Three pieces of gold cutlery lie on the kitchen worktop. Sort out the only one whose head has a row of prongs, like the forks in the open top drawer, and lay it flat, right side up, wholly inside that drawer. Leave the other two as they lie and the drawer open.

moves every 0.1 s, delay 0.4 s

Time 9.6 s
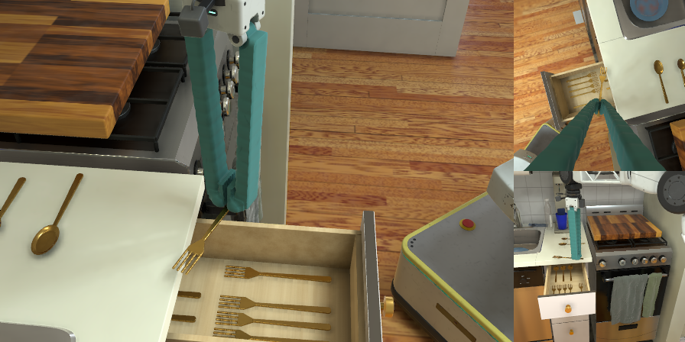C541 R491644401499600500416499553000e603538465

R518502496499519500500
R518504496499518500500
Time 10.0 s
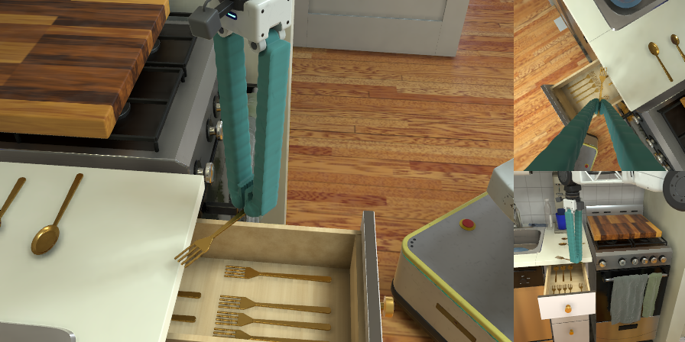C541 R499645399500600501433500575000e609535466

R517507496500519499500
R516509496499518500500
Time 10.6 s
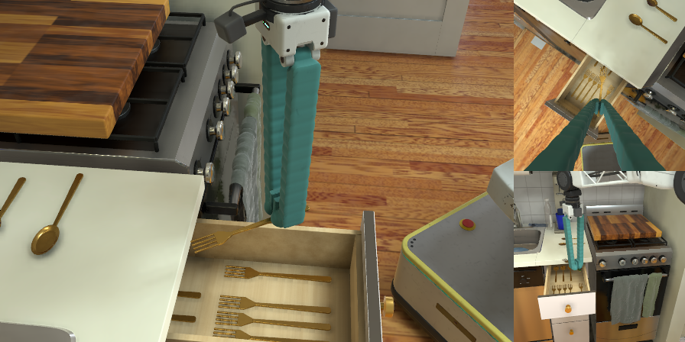C541 R510649397500600500469500595000e617530467

R508524498499517500500
R507528499500514500500
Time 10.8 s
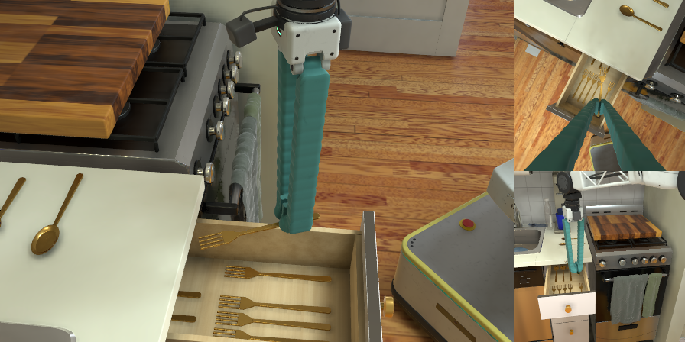C541 R513652396500600501482499598000e619529467

R505539499500509500500
R504548499
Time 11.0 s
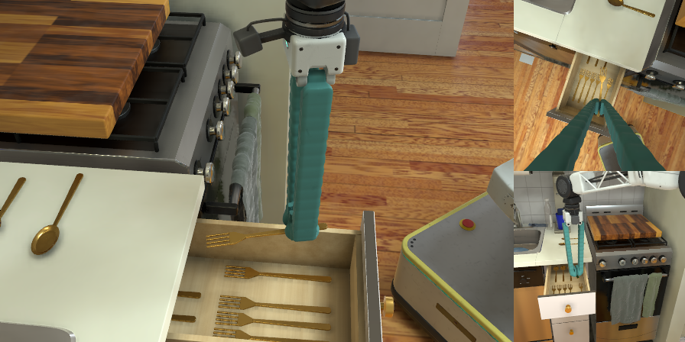C541 R515656396500600500496500600000e620529467

R503546499
R501537500
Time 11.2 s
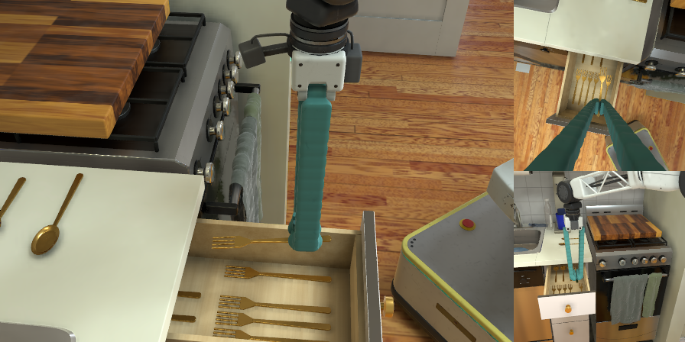C541 R517662396500600500507500600000e620529467

R500527500
R500519500
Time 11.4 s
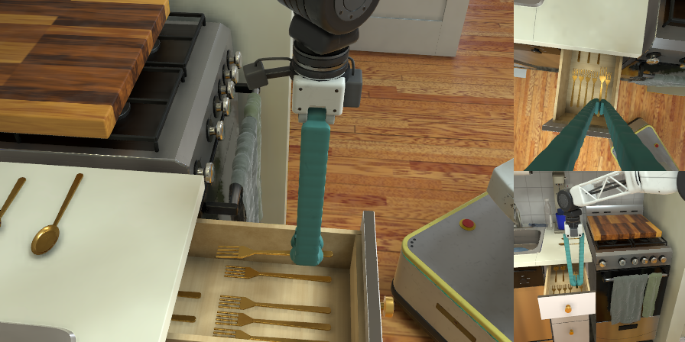C541 R518673396501600500511500599000e618530465

R501512500
R500506500
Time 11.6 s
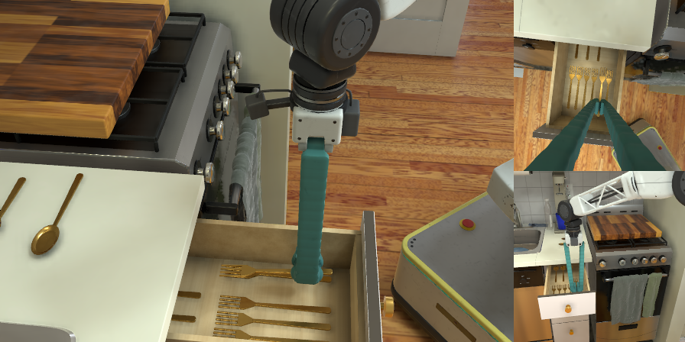C541 R518681395501600500510500599000e616531464

hold
hold
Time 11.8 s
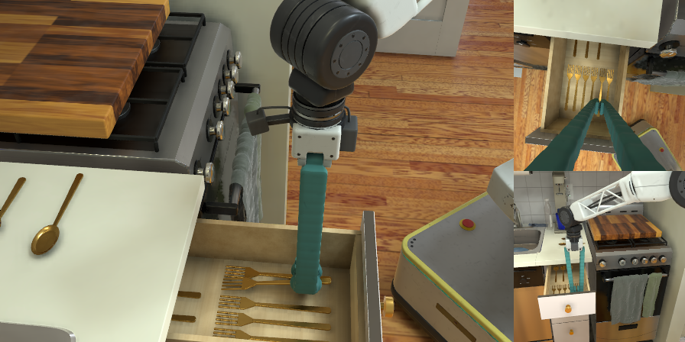C541 R518685395501600500510500599000e615532463

R500500500
hold
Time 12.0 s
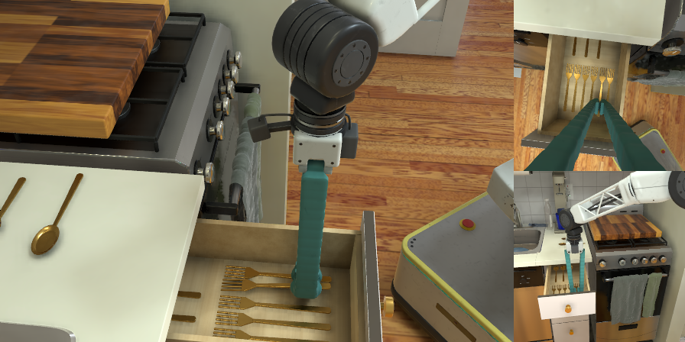C541 R518687395500600500510500599000e615532463

hold
R500502499
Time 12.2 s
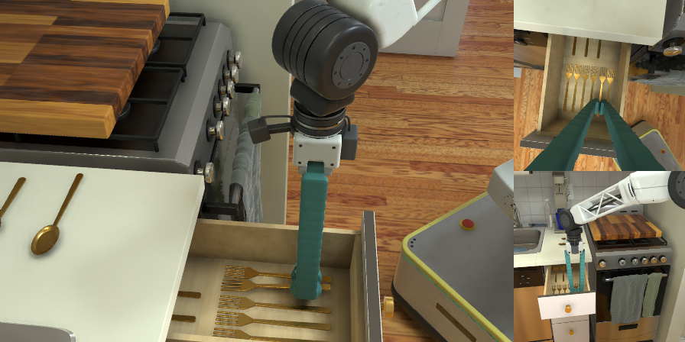C541 R518687395500600500510500599000e615532463

R500504498
R500506499
R500505500
R500505500
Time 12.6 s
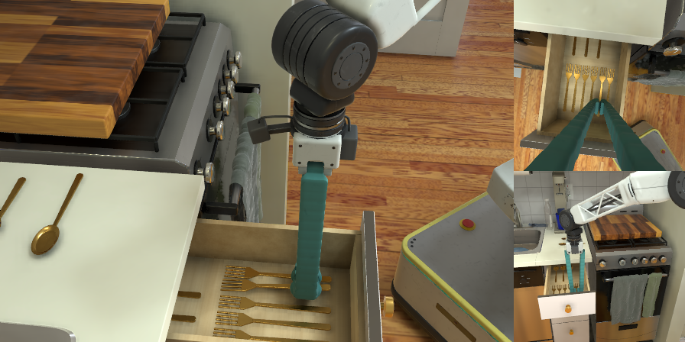C541 R518687395500600500510500599000e615532463

R500506500
R500506500
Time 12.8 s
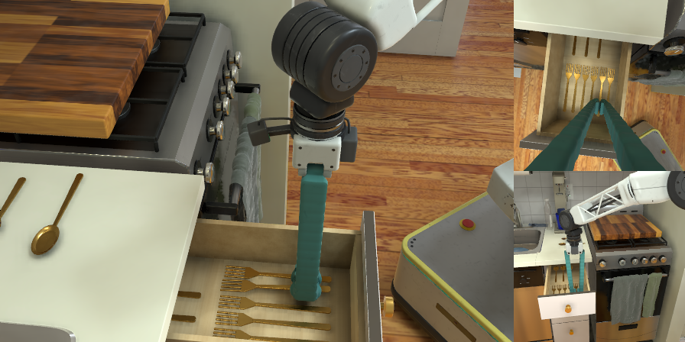C541 R518688395500600500510500599000e615533462

R500506500
R500500500
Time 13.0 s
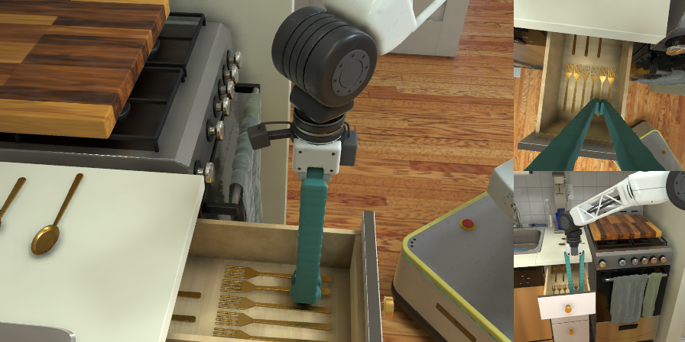C541 R518689395500600500510500599000e614533462

hold
hold
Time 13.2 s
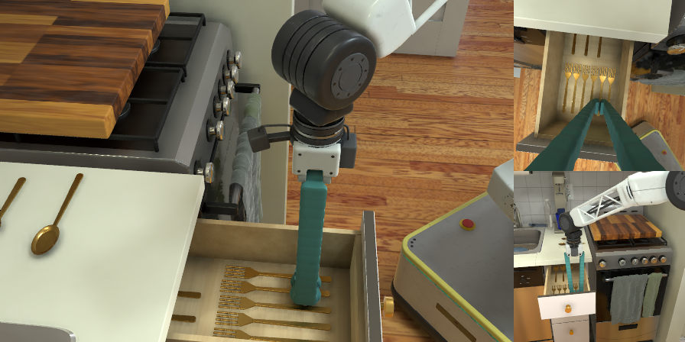C541 R518691395500600500510500599000e614533462

hold
hold
hold
